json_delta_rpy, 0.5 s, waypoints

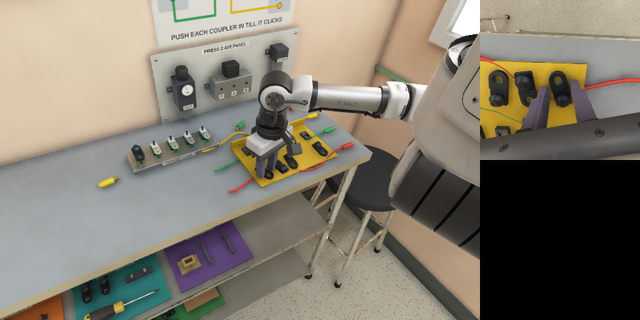R 611 17 21, 0 0 -100, -44 90 0, 30. Base. Camera 134 255 561, 68 -24 -69, -30 -95 3

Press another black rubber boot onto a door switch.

{"arm": {"position": {"x": -0.2, "y": 0.1, "z": -2.8}, "rotation": {"roll": -0.2, "pitch": 0.1, "yaw": -0.4}, "grip": 0.00}, "base": {"forward": 0.2, "left": 0.3, "turn_left": 0.0}}
